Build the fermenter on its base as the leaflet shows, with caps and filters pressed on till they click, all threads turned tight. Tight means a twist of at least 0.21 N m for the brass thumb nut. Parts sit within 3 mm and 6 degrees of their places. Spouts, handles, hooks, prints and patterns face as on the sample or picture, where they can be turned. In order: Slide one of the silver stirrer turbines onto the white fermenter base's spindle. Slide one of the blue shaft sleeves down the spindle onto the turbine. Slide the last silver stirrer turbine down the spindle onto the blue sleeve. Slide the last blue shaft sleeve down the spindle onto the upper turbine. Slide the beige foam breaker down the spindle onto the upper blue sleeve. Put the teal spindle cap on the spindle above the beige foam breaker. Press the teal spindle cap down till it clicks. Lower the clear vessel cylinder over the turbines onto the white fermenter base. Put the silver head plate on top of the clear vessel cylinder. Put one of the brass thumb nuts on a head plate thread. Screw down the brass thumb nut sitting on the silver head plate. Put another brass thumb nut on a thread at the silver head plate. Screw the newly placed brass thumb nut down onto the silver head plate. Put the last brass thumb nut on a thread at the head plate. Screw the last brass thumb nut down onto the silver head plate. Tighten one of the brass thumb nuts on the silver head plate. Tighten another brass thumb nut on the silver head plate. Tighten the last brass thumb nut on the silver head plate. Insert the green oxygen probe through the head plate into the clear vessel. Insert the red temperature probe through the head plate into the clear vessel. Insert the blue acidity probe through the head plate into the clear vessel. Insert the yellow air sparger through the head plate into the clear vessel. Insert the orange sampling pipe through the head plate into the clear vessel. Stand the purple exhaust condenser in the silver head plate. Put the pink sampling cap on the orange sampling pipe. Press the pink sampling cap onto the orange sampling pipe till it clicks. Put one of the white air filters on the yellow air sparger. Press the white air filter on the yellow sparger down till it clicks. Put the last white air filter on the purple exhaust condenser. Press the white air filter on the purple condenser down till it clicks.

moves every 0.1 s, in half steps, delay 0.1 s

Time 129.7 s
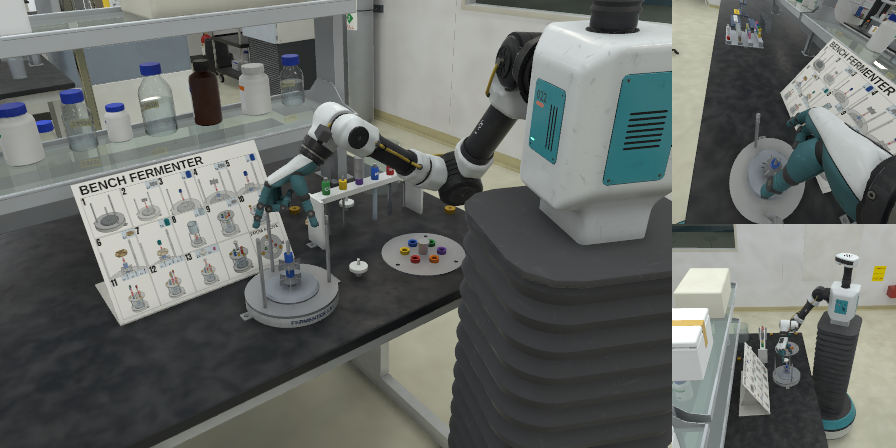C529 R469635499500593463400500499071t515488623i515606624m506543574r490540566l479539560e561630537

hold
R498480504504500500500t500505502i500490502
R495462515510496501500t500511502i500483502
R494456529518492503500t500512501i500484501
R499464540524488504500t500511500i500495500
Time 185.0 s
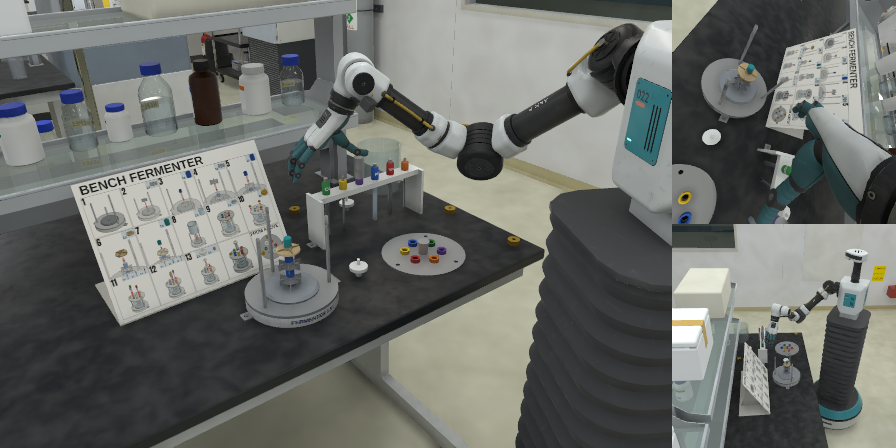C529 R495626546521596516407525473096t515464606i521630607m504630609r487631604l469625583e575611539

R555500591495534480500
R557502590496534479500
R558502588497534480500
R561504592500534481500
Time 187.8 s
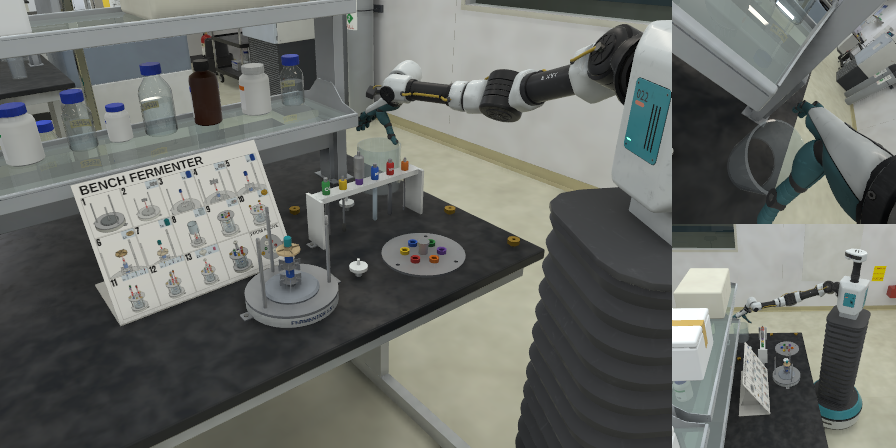C529 R522643644500600500442501582096t515464606i521630607m504630609r487631604l469625583e590592563

hold
hold
R505494492
R506494491
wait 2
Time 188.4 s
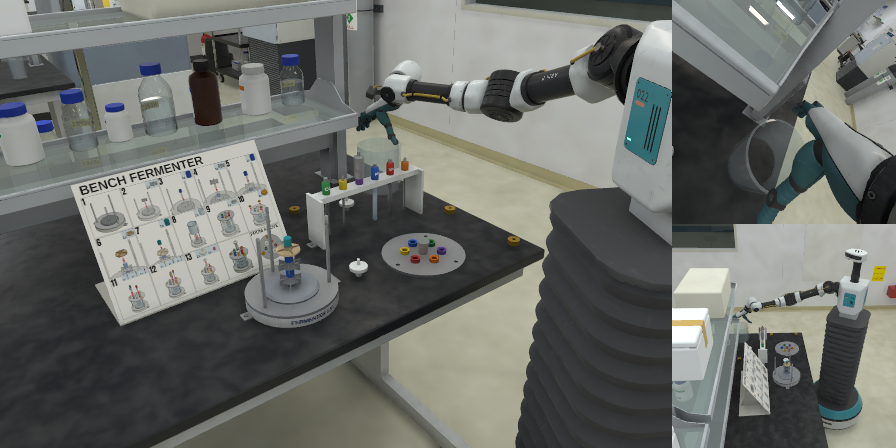C529 R522643643501600500442501581096t515464606i521630607m504630609r487631604l469625583e592592563

hold
R506506499
R508516502
R507524500
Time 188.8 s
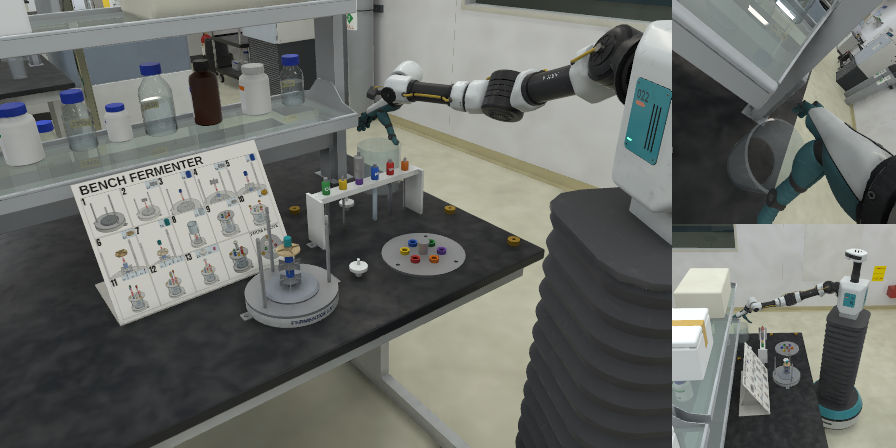C529 R523645644501600499442501582096t515464606i521630607m504630609r487631604l469625583e590592563

R505524497
R503522493
R505518492
R505508492
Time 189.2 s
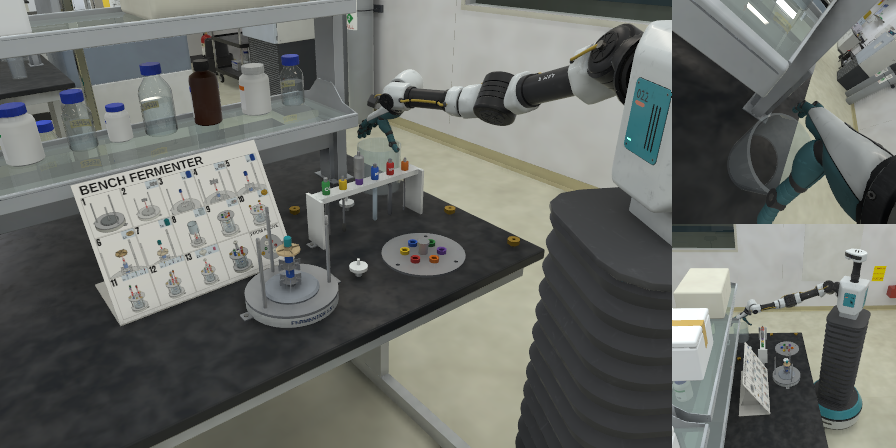C529 R523651644501600499442501581096t515464606i521630607m504630609r487631604l469625583e586593560

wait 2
R505494492
hold
R504494491
hold
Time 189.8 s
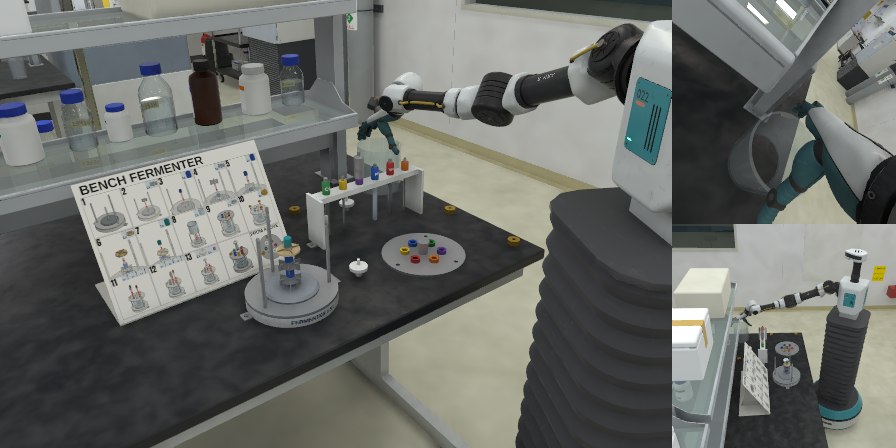C529 R523651645500600500442501581096t515464606i521630607m504630609r487631604l469625583e586593560

hold
hold
Rt500505505i500493505m500495504r500495505l502497505
hold
Ri500494505m500495504r500494505
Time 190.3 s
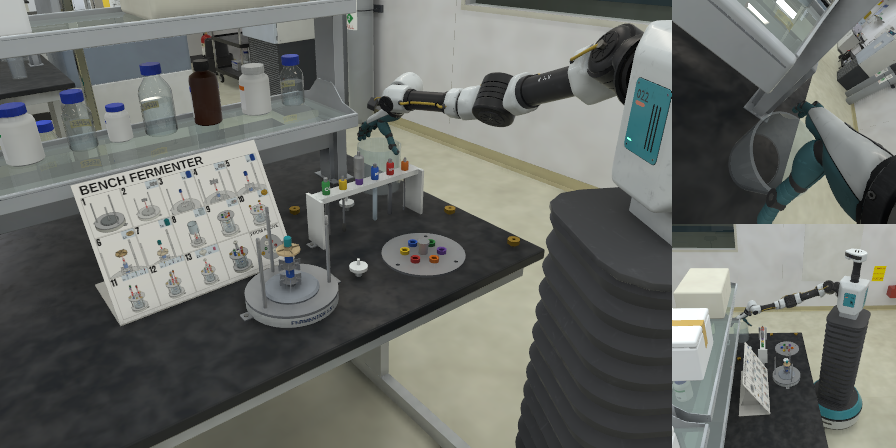C529 R523651644501600500442501581096t515466609i521627610m504627611r487629607l470623586e586593560

R505494492t500503503i500496504m500495504r500493505l501498503
Ri500496504m500496504r500494505l501498503
Rt500503502i500494504m500496504r500494504l501497503
Rt500503502i500498501m500495504r500494504l501496504
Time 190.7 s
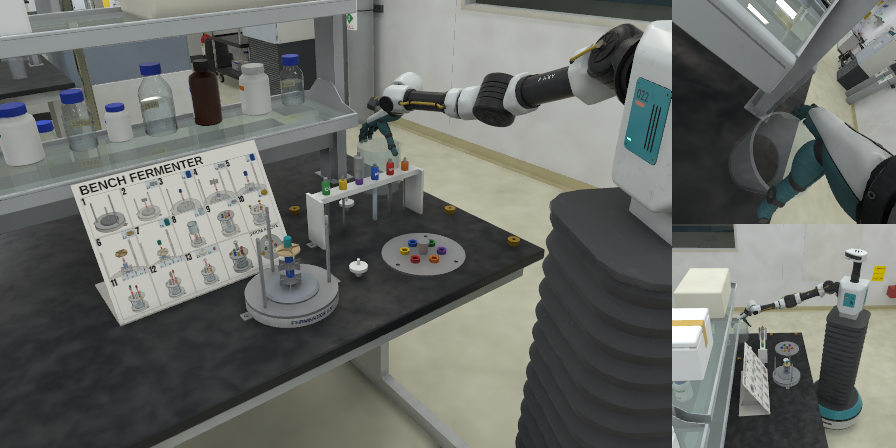C529 R523651644500600500442501581096t515470613i521622615m504622616r487621613l471620590e586593560

Rt500503502m500494504r500494504l500495505
Rt500503502m500494504r500495503l500494505
Rt500504502m500499500r500495503
Rt500502501i500497501m500498500r500499500
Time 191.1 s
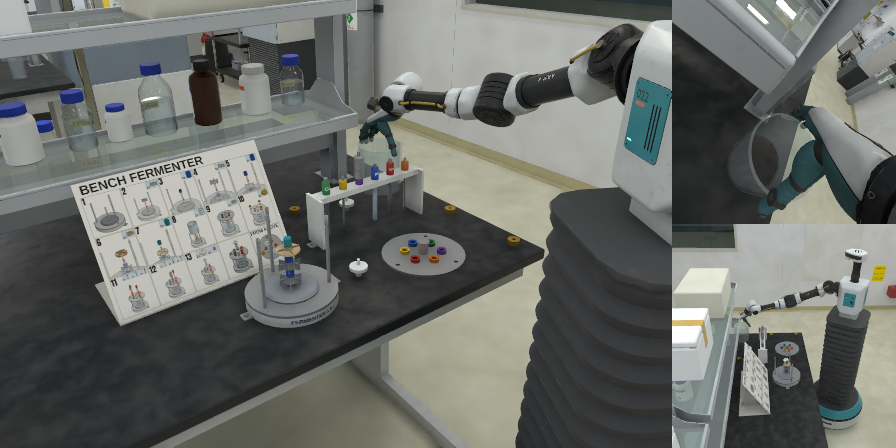C529 R523651644500600500442500581096t516473615i521620615m504618620r487615617l472612597e586593560

Rt499509504i500493503m500496500r500498501l500499501
Rt499515506i500490504m500493502r500496501
Rt499516506m500492502
R506484494t499517506i499490505m500490504l500497502
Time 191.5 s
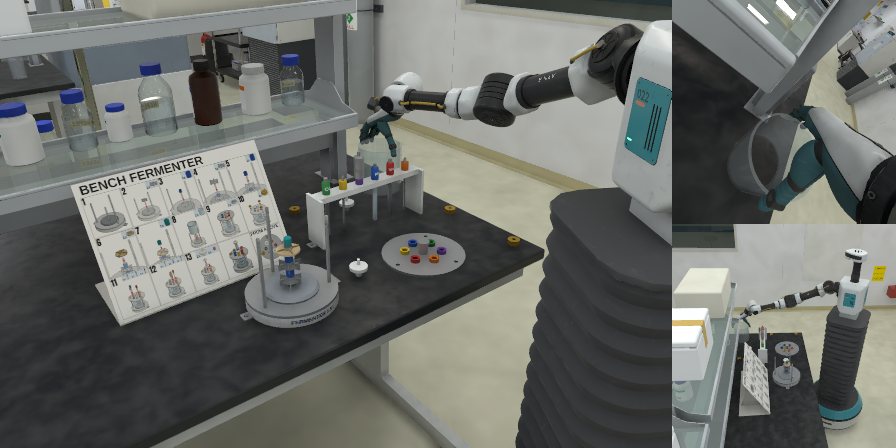C529 R523651644500600500442501581096t516477617i521617617m504617619r487615617l472610598e586593560

R506464494r501496501
R508442490502504496500t498515505
R516428481505510490500m501490502
R525422468507518481500
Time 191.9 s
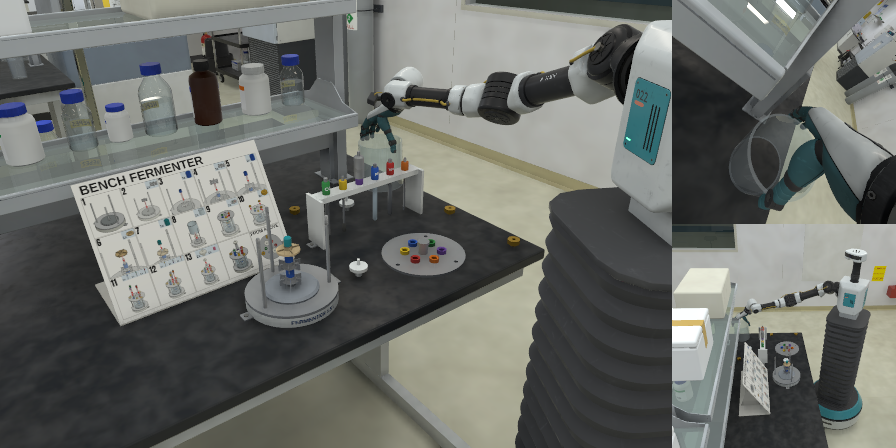C529 R523645644502600500444501583096t516477617i521617618m504617620r487614617l472608600e594592564

R532418460510524478500
R533412450513528476500
R530410442516528476500t497515505
R522404433515528482500
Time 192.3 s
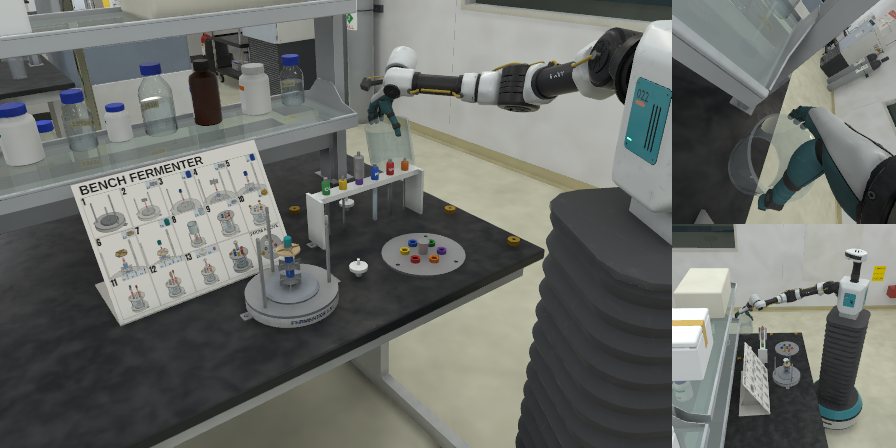C529 R529629636518598507458502591096t516477617i521617618m504617620r487614617l472608600e602586569

R511402426513524490500
R496406420510516497500t496514504i500490504
R481412415505506504500
R465420416499496510500
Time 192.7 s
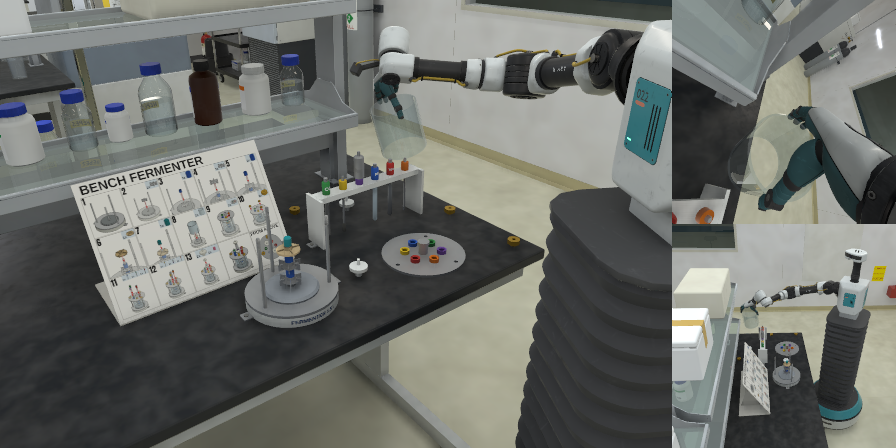C529 R530612622525596512471495596096t516478617i521617618m504617620r487614617l472608600e602583570

R452426417495486515500
R441436419492476517500
R437442424490468518500
R436448429488464514500
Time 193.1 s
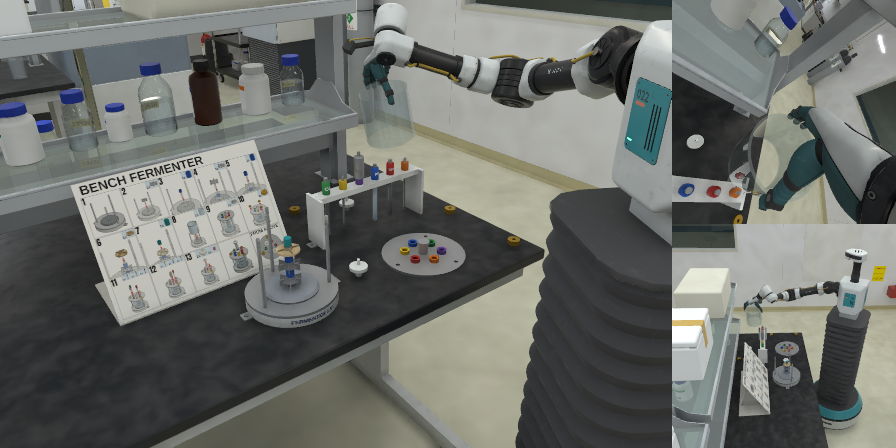C529 R521600608515598511463495593096t516478617i522617618m504617620r487615617l472608600e596587567

R436452429489462513500
R435460427490460511500
R434468423492460510500
R435478416492460507500
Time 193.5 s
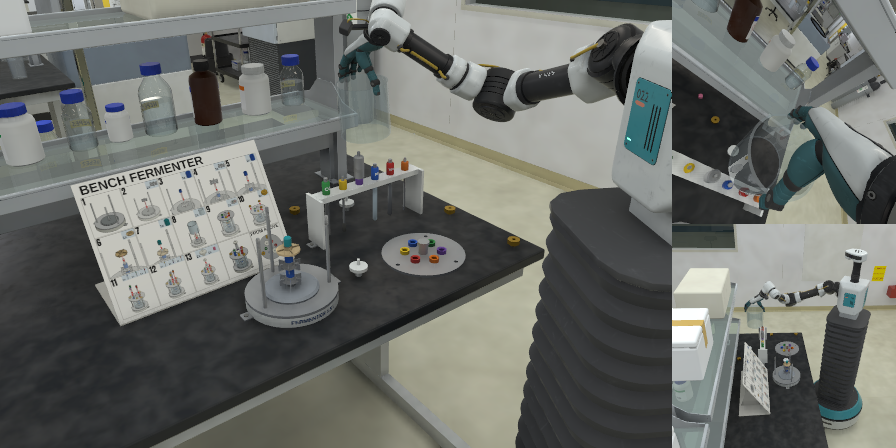C529 R508591594504600506441497581096t515478617i522617618m504617620r487615617l472608600e585591561

R437488407496460505500t497512504i498490504m501489503r501495502
R438496402498462504500
R442504397499464503500
R447508394499468503500
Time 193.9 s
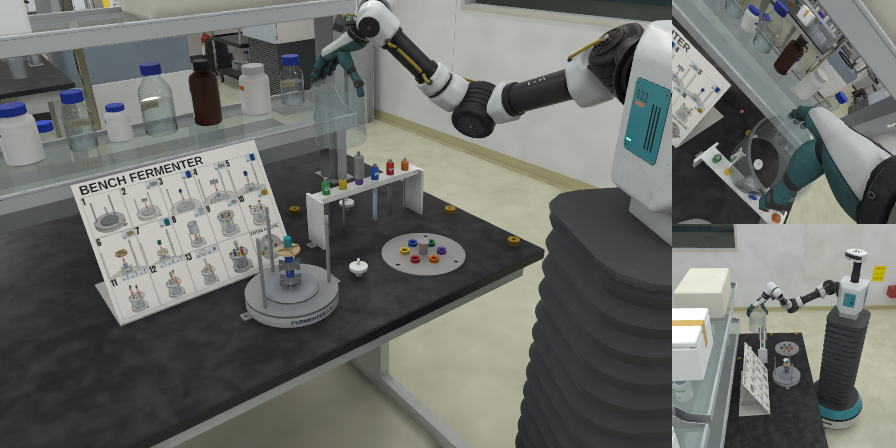C529 R494589576499600503421497562096t515478617i521617618m504617620r487614617l472608600e572596549

R452510391498470501500
R456508389498472501500t498512504r500494502
R460508388499472503500
R464508386499474503500
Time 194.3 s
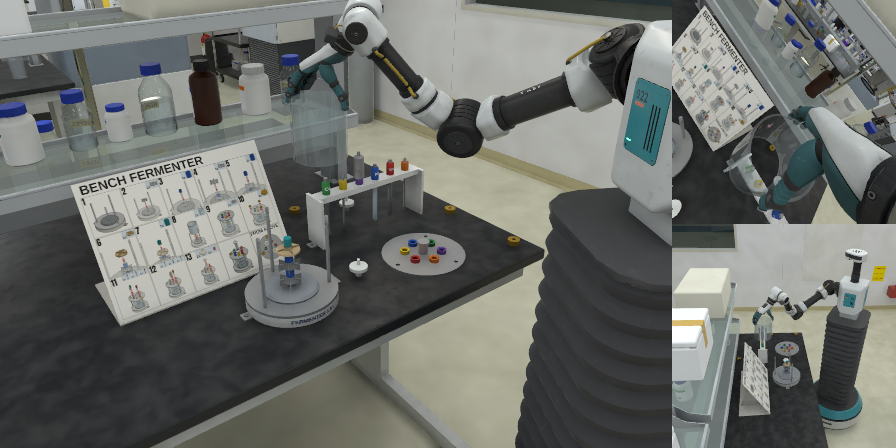C529 R483592555498600501410497544096t515477617i521617618m504617620r487614617l472608600e562601533

R466506387498476501500
R470502385500478500500
R475502382500480500500
R479500381500480500500
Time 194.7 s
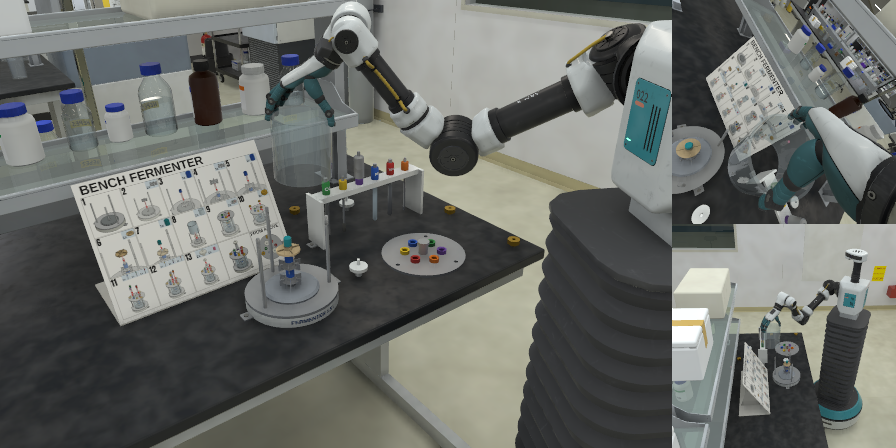C529 R475595530497600501403497526096t516477617i521617618m504617620r487614617l472608600e554604511

R483500384501480497500
R487502391501482497500t496511503m502490502r501494502
R493506404501486497500
R498512424498488497500
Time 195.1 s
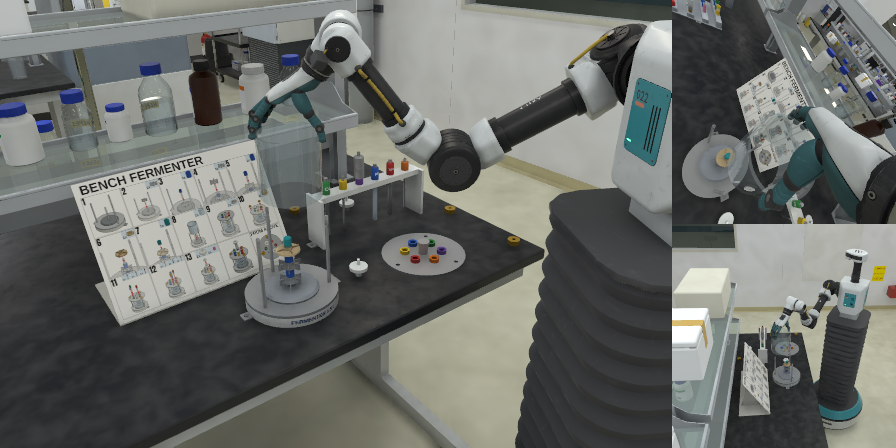C529 R471596507498600500401498513096t516478617i521617618m504617620r487614617l472608600e551604493

R500516446498492497500
R502516468499494498500
R502508485
hold
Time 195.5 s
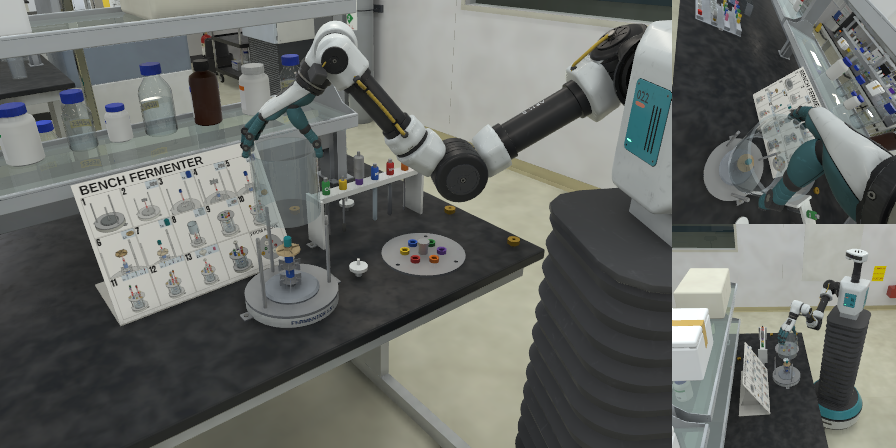C529 R471599498500600500400500508096t516478617i521617618m504617620r487614617l472608600e552605488

hold
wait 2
R502494499
R501496502
R502496503t496510503m501489502r501493503
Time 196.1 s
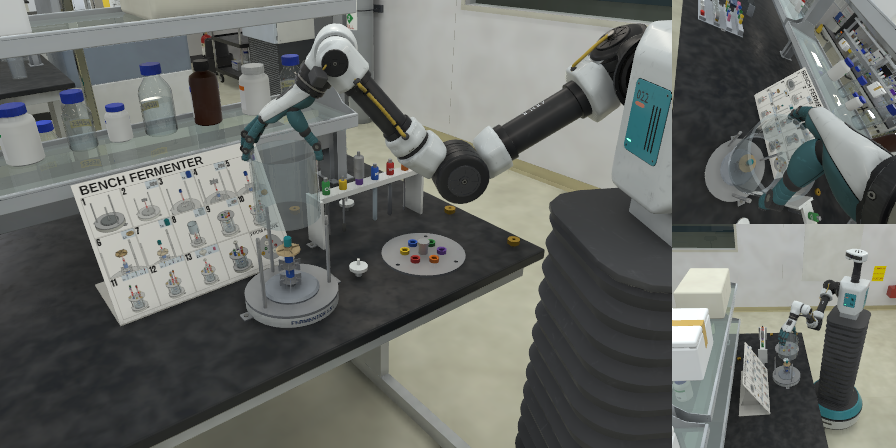C529 R471600498500600500400500508096t516478617i521617618m504617620r487614617l472608600e552605488

hold
hold
Rr501491503
hold
R502506496
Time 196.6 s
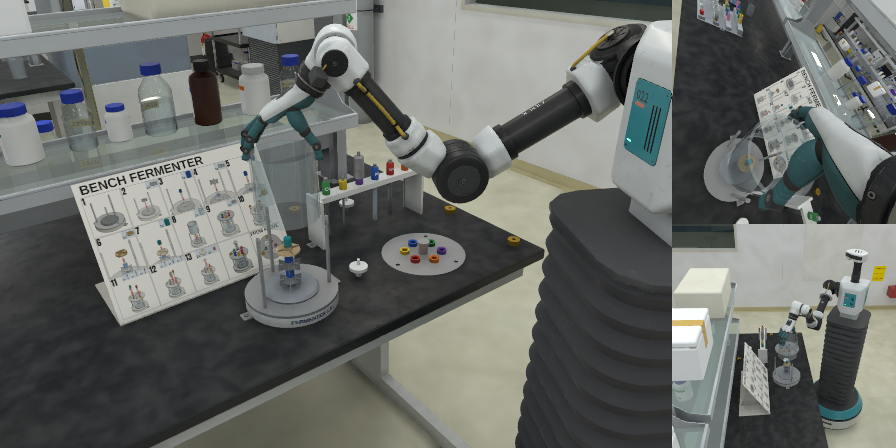C529 R471600498500600500400500508096t516478617i521617618m504617620r487614618l472608600e552605489

R500524496
R500546496
R501560495
R502572496
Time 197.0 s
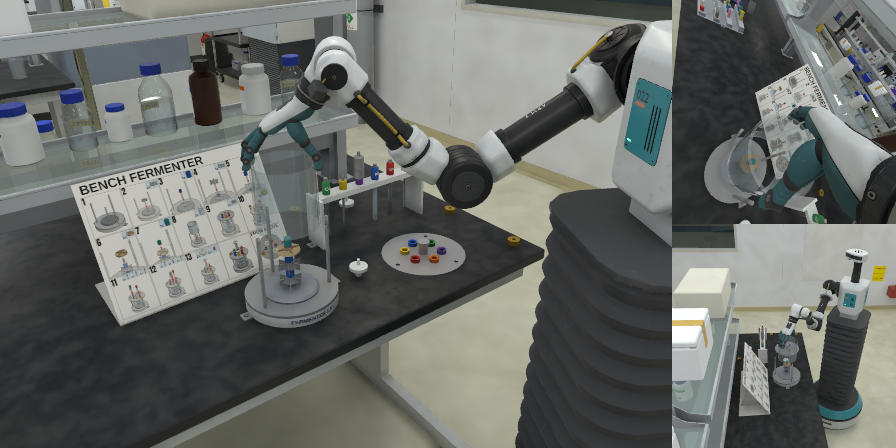C529 R470609498500600500400500508096t516478617i521617618m504617620r487614618l472608600e555610489

R503580498
R503584498
R502584499
R502578499
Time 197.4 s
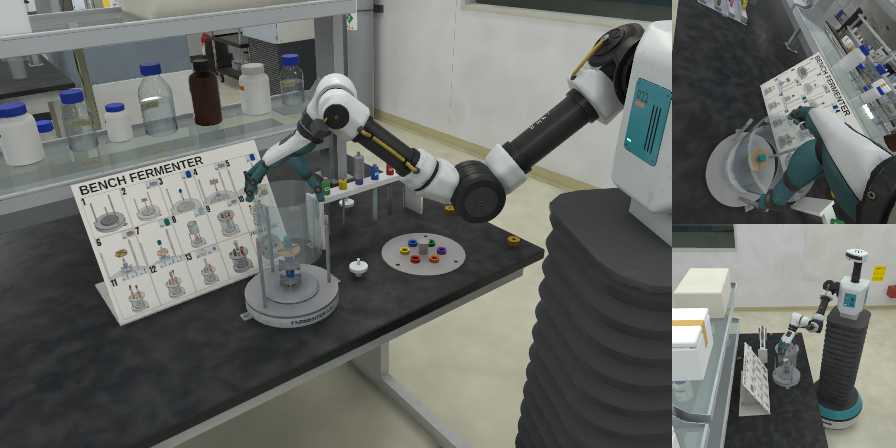C529 R470626498500600500400500508096t516478617i521617618m504617620r487614618l472608600e562618489

R503566498
R503552498
R503538498
R501520497
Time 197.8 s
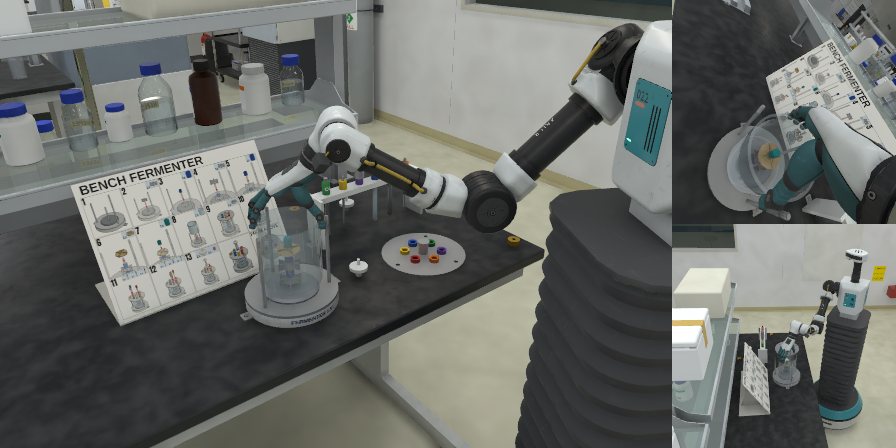C529 R470638498500600500400500508096t516478617i521617618m504617620r487614618l472608600e567622490

R503506498
hold
R503494498
hold
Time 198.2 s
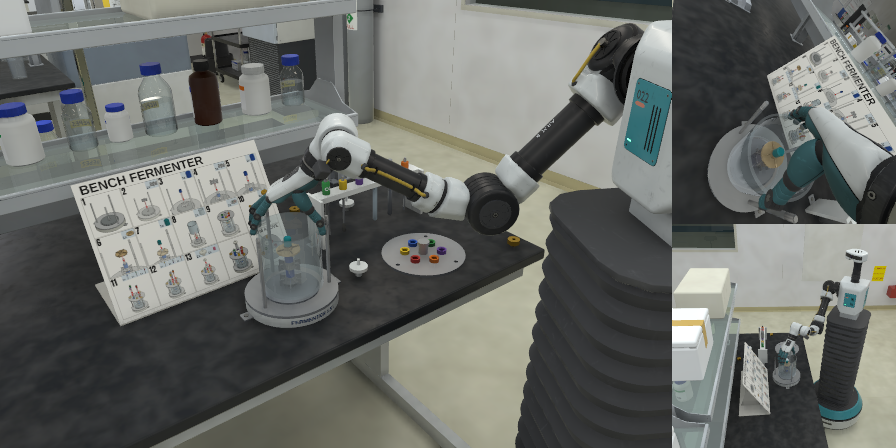C529 R470640498500600500400500508096t516478617i521617618m504617620r487614618l472608600e567623490

R502496499
R501500497
R502502499
R503504498
R503504498i500489504m502489503r501490503
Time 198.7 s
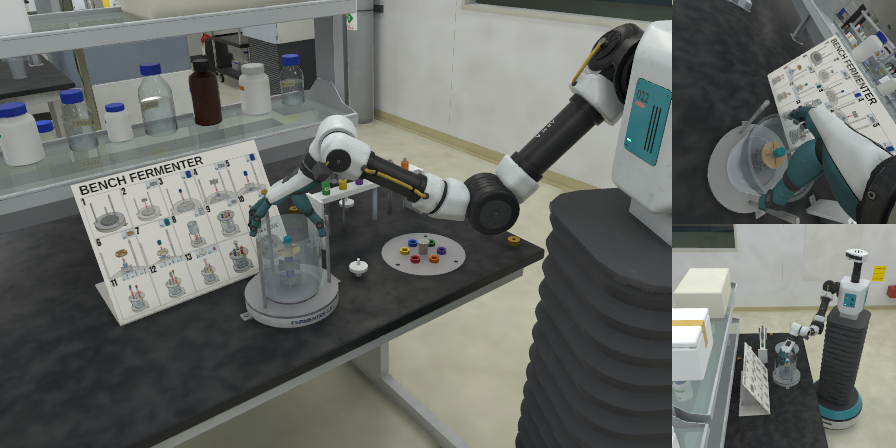C529 R470641498500600500400500508096t516478617i521617618m504617620r487614618l472608600e567623490

R503504498
R502504499
R503506498
R503506498
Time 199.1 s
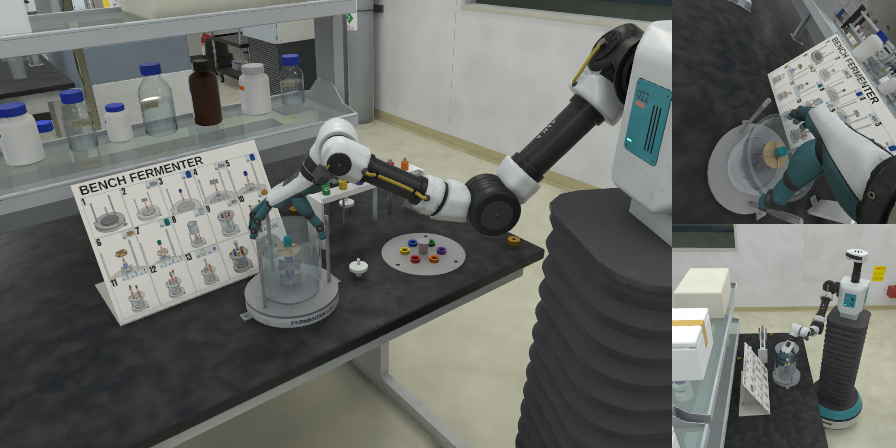C529 R470643498499600500400499508096t516478617i522616618m505617620r488614618l472608600e568623490

hold
R503500498501500497500
hold
hold
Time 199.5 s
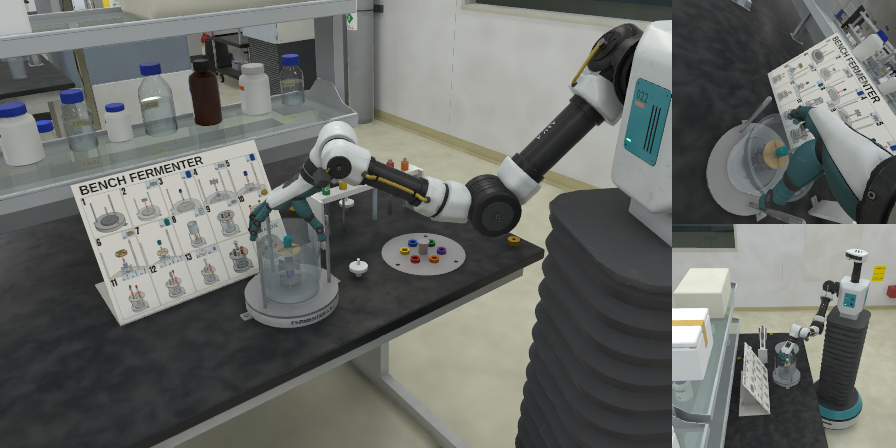C529 R470643498499600500400499508096t515478617i522616617m505617620r487614618l472608600e569624490

Ri499490503m501489502
R504498495t497505502i499495502m500495501r500496502
Rt500499500i500501500m500501500r500501500
Rt500498499i500503499m500502499r500502498l500502498
Rt503496497i500504497m501504497r500504497l500505497
Rt503491493i500510490m500507492r501512490l499512489
R503496498t498490490i500511489m500509490l499510491
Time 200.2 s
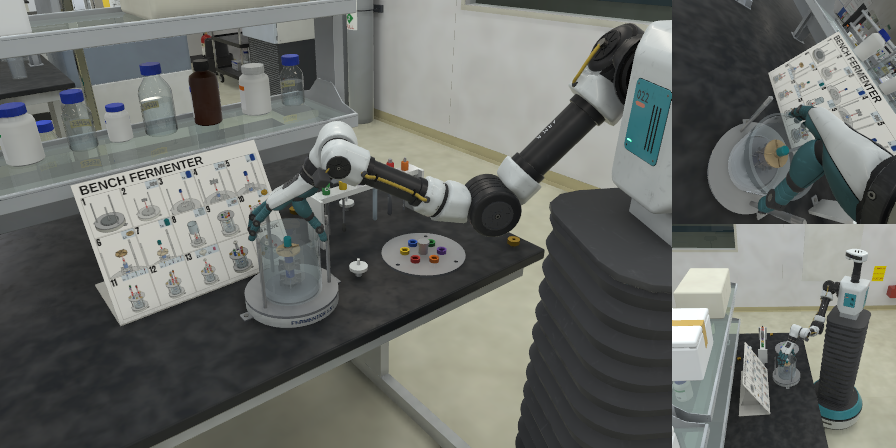C529 R470644498500600500400500508096t517472614i522622613m505622616r487620614l472613596e568623489

Rt498494494i500506495r500509492l499509491
Ri500500501m500503498r500503497l499506494
R502484499
R502466499
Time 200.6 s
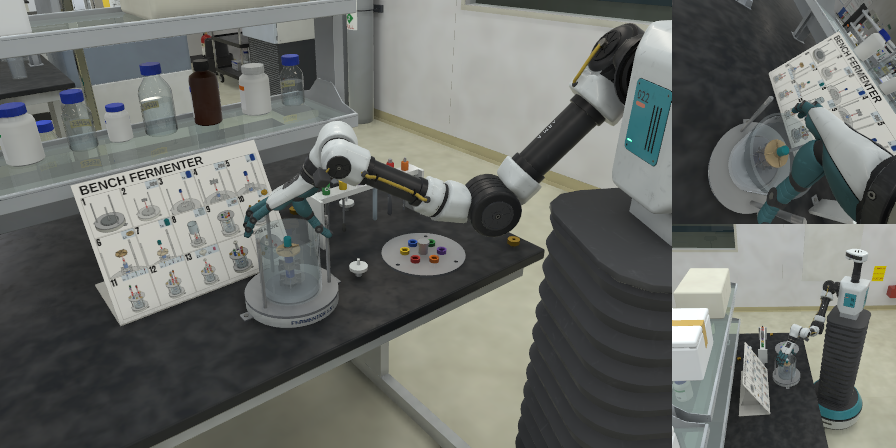C529 R470644498500600500400500508096t515466608i521628608m505629610r488629606l470623586e568623490

R502450499
R503448498
R503460498
hold
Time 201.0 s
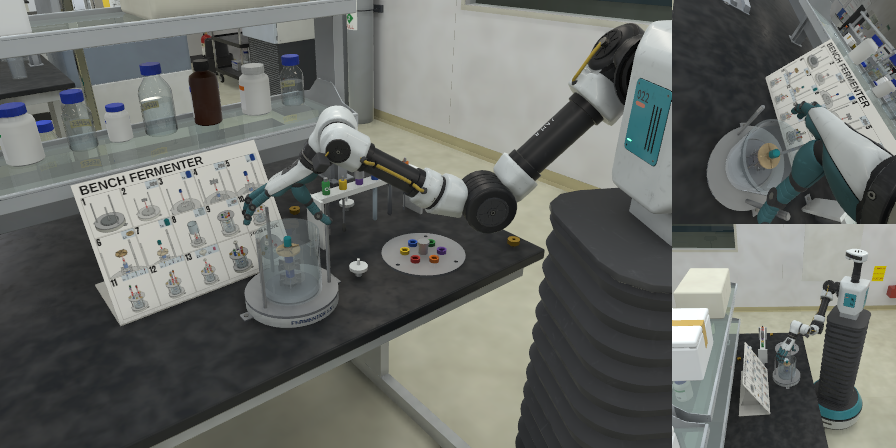C529 R471635498500600500400500508096t515466608i521627609m505628611r488629606l470624585e566621489

hold
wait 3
Rt500501501i500499501
Rt500505505i501494506m500496503r499489506l500497503
Rt501512510i502490509m501489508r499451508l501480515
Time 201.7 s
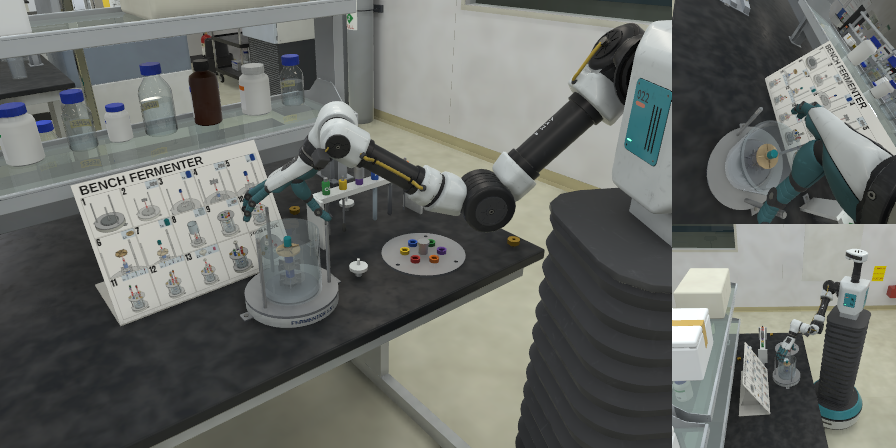C529 R470634498500600500400500508096t515467610i522626611m505627611r488626608l470623586e565621489

Rt500518512i502482512m502482512r501419483l505438515
Rt500517510i502487508m502483511r503428459l508422486
Rt500511506i500489506m501488507r502462457l508441462
Rl503477462
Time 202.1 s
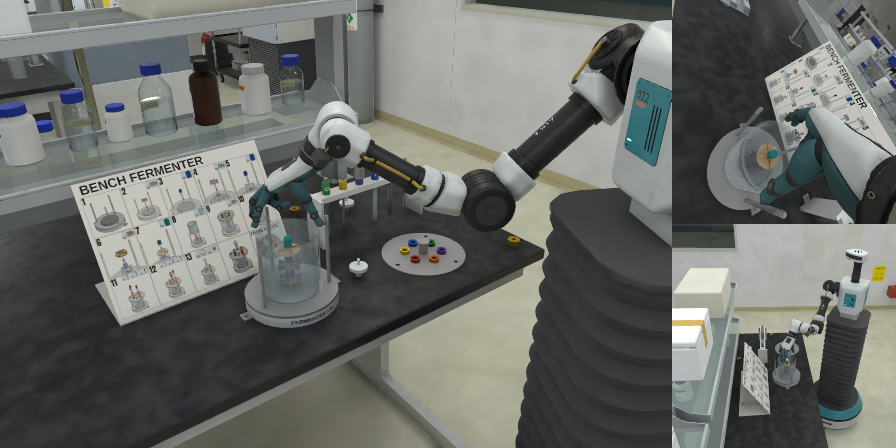C529 R470634498500600500400500508096t515486622i524609623m507608624r489541577l478542581e565621489

Rr501499494l501496483
Rr501500498l501500493
Rr500500496l501500496
hold
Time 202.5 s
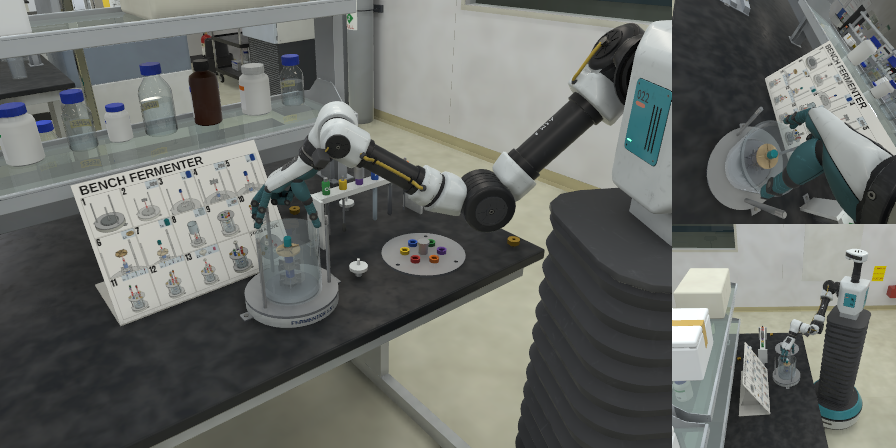C529 R470634498500600500400500508096t516488623i523606624m506606625r490540570l479539562e565621489

hold
hold
R513482502500506500500t499511501i500492501m500494500
R523466507499514498500t499517501i500485501m500488500
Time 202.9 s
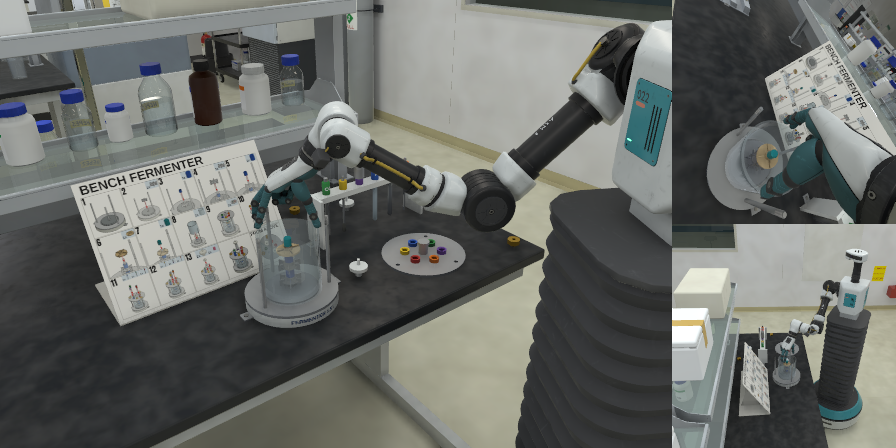C529 R471634498500600500400500508096t516488623i523606624m506606625r490540567l479539560e565621489

R538460512499522498500i500486501m500488500
R550466517501526497500t500513500i500488500m500488500
R560476522500530496500t500514500i500488500m500488500
R567486529498536497500t500514500i500489500m500488500
